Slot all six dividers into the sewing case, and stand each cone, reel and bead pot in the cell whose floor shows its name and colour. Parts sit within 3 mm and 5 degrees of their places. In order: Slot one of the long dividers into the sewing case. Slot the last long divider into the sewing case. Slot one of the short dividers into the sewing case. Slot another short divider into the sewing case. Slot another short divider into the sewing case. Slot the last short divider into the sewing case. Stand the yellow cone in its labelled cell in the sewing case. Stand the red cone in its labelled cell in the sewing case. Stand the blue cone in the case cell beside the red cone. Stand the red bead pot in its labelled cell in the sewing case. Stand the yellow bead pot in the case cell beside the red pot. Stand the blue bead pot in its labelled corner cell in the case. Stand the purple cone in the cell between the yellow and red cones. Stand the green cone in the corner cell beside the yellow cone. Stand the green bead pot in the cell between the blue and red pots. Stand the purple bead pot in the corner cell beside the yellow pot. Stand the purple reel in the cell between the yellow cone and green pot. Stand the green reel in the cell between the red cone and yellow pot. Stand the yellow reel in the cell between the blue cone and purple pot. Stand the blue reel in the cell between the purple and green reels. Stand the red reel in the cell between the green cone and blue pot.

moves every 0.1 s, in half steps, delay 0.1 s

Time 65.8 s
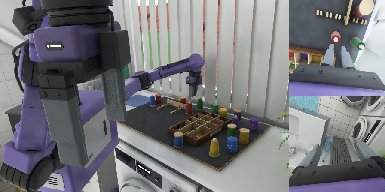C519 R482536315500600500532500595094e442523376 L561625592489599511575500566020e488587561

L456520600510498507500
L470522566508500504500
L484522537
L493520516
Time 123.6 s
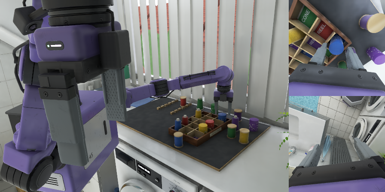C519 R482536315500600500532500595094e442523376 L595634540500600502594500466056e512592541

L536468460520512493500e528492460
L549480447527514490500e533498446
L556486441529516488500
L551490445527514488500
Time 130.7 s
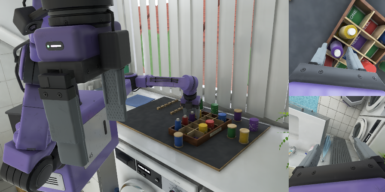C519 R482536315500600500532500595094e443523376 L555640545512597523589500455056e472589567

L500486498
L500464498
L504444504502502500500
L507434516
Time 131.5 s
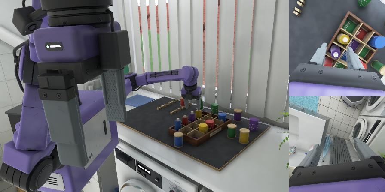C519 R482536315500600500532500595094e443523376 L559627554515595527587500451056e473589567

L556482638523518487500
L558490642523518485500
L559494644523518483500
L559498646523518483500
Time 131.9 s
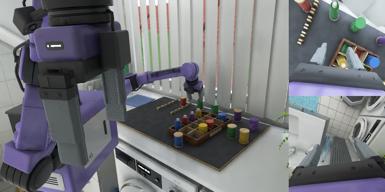C519 R482536315500600500532500595094e443523376 L568625575524590536582500443056e472590567

L559502644523518481500
L558508638523518481500
L549512617519516483500
L535514586515512489500
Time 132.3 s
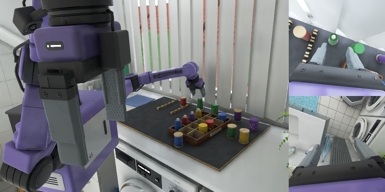C519 R482536315500600500532500595094e443523376 L577626597535583542577500436056e474590567

L523514553510508493500
L512512527
L505510512504502496500
hold
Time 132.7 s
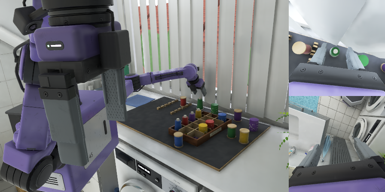C519 R482536315500600500532500595094e443523376 L580628604539580545574501433056e475591567

hold
hold
hold
L500528498
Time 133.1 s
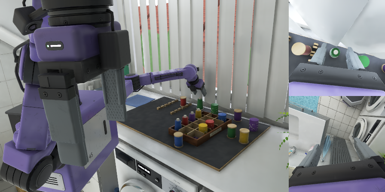C519 R482536315500600500532500595094e443523376 L580629604540580545574501433056e475591567

L500552498
L500568498
L500564498
L500550498
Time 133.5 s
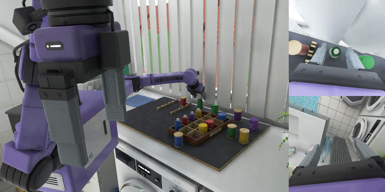C519 R482536315500600500532500595094e443523376 L580637604540580545574501433056e475591567

L498534498
hold
hold
hold
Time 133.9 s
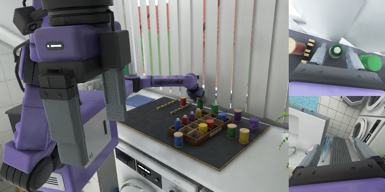C519 R482536315500600500532500595094e443523376 L580642604540580545574501433056e475591567

hold
L500500500500500500460
L500500500500500500460
L500500500500500500461
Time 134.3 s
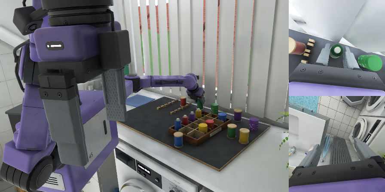C519 R482536315500600500532500595094e443523376 L580642604540580545574501433033e475591567

hold
L500496500
L500476498
L500454494
L499430478
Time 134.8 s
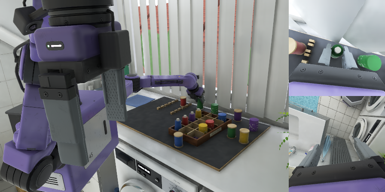C519 R482536315500600500532500595094e443523376 L580639603540580545574500433033e475591567

L496420460
L494426432
L494442407
L493462385
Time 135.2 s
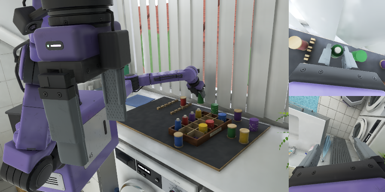C519 R482536315500600500532500595094e443523376 L579628595540580545574500433033e473591567

L492480371
L490494365
L490504367
L493510389
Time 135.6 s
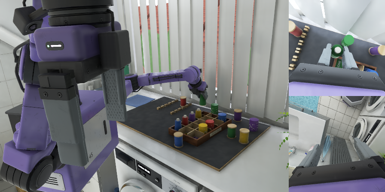C519 R482536315500600500532500595094e443523376 L578625574540580545574500433033e474591567

L495514418
L497516450
L498514472
L499510488
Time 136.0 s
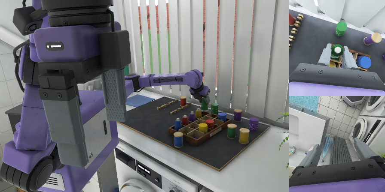C519 R482536315500600500532500595094e443523376 L577627564540580545574501433033e476591566

hold
hold
hold
L498522498
L498542500
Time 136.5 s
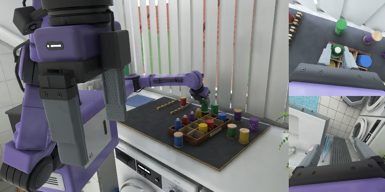C519 R482536315500600500532500595094e443523376 L577628563540580545574501433033e476591566

L498558500
L500558500
L500548500
L500534500
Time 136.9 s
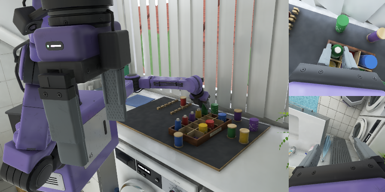C519 R482536315500600500532500595094e443523376 L577637563540580545574501433033e476591566

hold
L498508498
hold
hold
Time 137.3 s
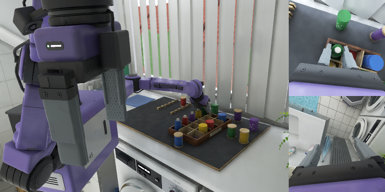C519 R482536315500600500532500595094e443523376 L577640563540580545574500433033e476591566

L500500500
hold
L500500500500500500532
hold
hold
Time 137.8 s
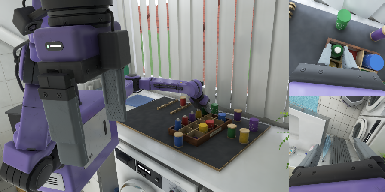C519 R482536315500600500532500595094e443523376 L577640563540580545574500433050e476591566

hold
L500496500
L500476500
L500454502
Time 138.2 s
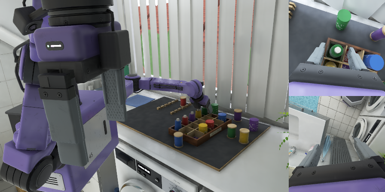C519 R482536315500600500532500595094e443523376 L577639563540580545574500433065e476591566

L506440506
L515438515502504498500
L536448534504508496500
L559462556506512492500
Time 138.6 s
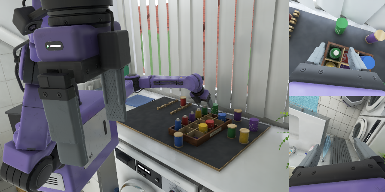C519 R482536315500600500532500595094e443523376 L579630565541579545573500432065e477591566

L580478577509514490500
L589490588511516489500
L581498579511516489500
L562502564509514490500
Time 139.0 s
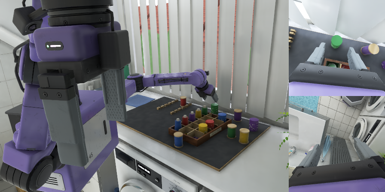C519 R482536315500600500532500595094e443523376 L592627578548575545568500426065e482590564

L540504540506508492500
L523504523504506494500
hold
hold
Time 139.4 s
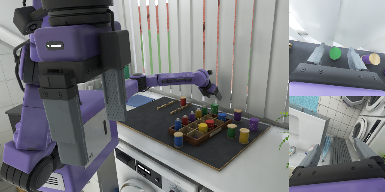C519 R482536315500600500532500595094e443523376 L597628583553572545565500424065e484590563

L502502502
L500502500
hold
hold
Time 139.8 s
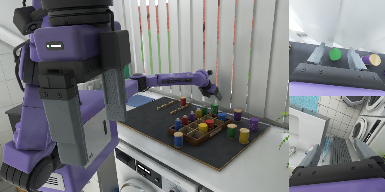C519 R482536315500600500532500595094e443523376 L597628583553572545564500423065e484590563

L500528498
L500556498
L500572498
L500568498
L500550500
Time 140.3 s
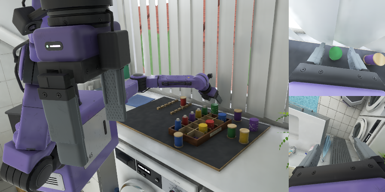C519 R482536315500600500532500595094e443523376 L597636583553572545564500424065e485591563

L500534500
hold
hold
hold
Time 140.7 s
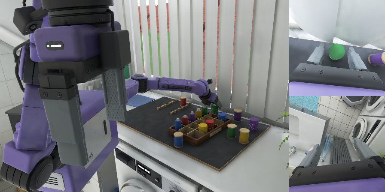C519 R482536315500600500532500595094e443523376 L597642583553572545564500423065e485591563

hold
L498500498500500500460
L498500498500500500460
L500500500500500500460
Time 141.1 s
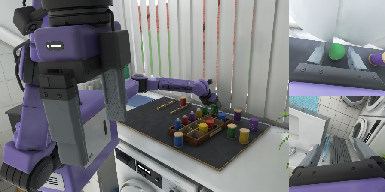C519 R482536315500600500532500595094e443523376 L597642583553572545564500423042e485591563

L500500500500500500490
L500496500500500500490
L500474498500500500490
L498446496
L497414484
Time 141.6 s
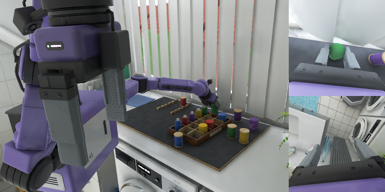C519 R482536315500600500532500595094e443523376 L597640583553572545564500423041e485591563

L492394469
L487394447
L482406427
L476428402
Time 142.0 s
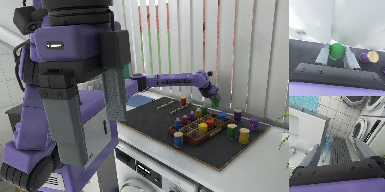C519 R482536315500600500532500595094e443523376 L596625577553572545564500423041e484590564

L471448382
L466470366
L465486358
L463504355
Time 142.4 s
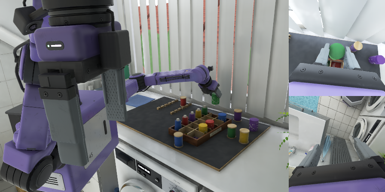C519 R482536315500600500532500595094e443523376 L592617559553572545564500423041e485589563

L464518360
L469534382
L478546406
L486552441
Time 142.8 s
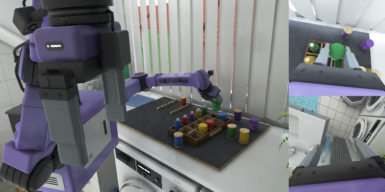C519 R482536315500600500532500595094e443523376 L586619538553572545564500423041e489589561

L492552467
L495540488
L496528496
L498514498
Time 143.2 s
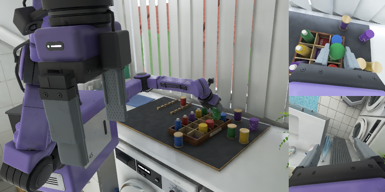C519 R482536315500600500532500595094e443523376 L585627533553572545564500424041e490589560

hold
hold
hold
L500522500
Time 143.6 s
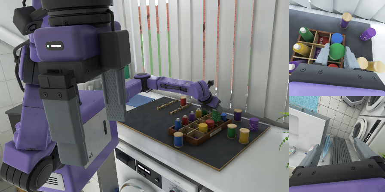C519 R482536315500600500532500595094e443523376 L585628532553572545564500423041e490589560

L500542500
L500558500
L500558500
L498548500
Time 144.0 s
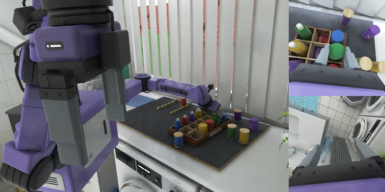C519 R482536315500600500532500595094e443523376 L585636532553572545564500424041e491590560

L498534500
L498518500
hold
hold
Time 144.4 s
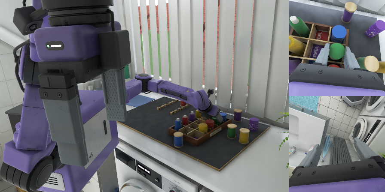C519 R482536315500600500532500595094e443523376 L585640533553572545564500423041e491590560

hold
L500502500500500500512
hold
hold
hold
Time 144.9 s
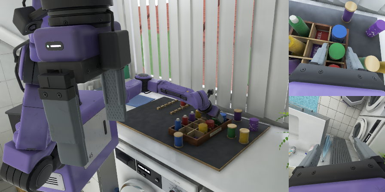C519 R482536315500600500532500595094e443523376 L585640533553572545564500423053e491590560

L500496500
L500478500
L504458498
L520452495498506502500
L545456491496514506500
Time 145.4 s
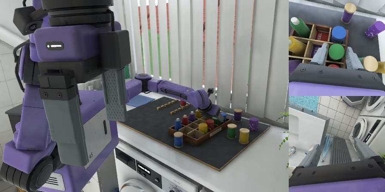C519 R482536315500600500532500595094e443523376 L585637532553572545564500423053e491590560

L579470485493526512500
L611484479491536515500
L632492474489544517500
L642496470489546517500
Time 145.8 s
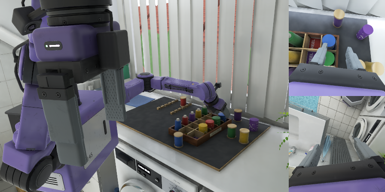C519 R482536315500600500532500595094e443523376 L598632530553577535553501415053e499587554

L644492471489548517500e593490411
L640486470491548517500e597494392
L618484475493542514500e587498391
L589484479495532510500e568500400
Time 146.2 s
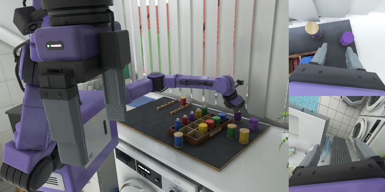C519 R482536315500600500532500595094e443523376 L620631526551585517530501405053e514586539

L557488487498520506500
L533492492498512502500
hold
hold
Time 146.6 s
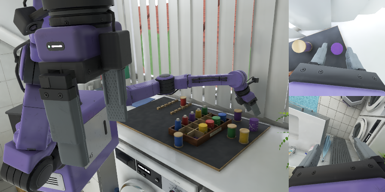C519 R482536315500600500532500595094e443523376 L630629524549587509519500402053e520586529

hold
L502500500
hold
hold
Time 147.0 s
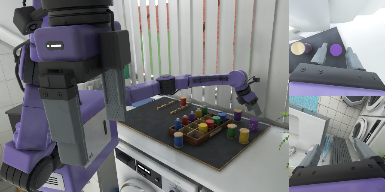C519 R482536315500600500532500595094e443523376 L630629524549587509518500402053e520586529

L500528498500500500511
L502556498
L502572498
L502568498
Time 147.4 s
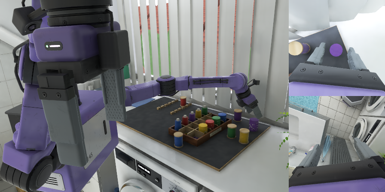C519 R482536315500600500532500595094e443523376 L631635523549587509518500402064e520588528

L500550500
L500532500
hold
hold
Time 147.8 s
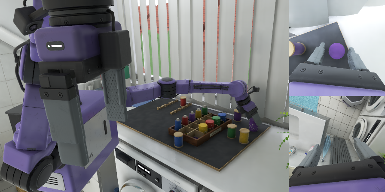C519 R482536315500600500532500595094e443523376 L631642523549587509518500402064e520590528

L500502500
hold
hold
hold
L498500500500500500460
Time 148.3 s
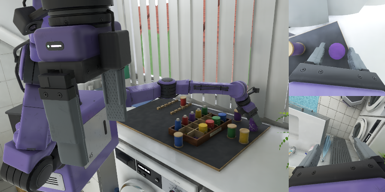C519 R482536315500600500532500595094e443523376 L631643523549587509518500402064e520590528

L500500500500500500460
L500500500500500500460
L500500500500500500490
L500496500500500500490
L498476500500500500490
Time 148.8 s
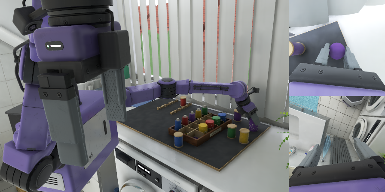C519 R482536315500600500532500595094e443523376 L631643523549587509518500402041e520590528

L494450498
L476424495500498500500
L457412489500494500500e473468548
L429412484500490500500e458474570
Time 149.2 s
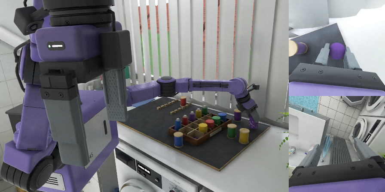C519 R482536315500600500532500595094e443523376 L629635523549587509518500402041e518586532

L405422478500486500500
L383438473500484502500
L370454468500482502500
L360470468500480502500
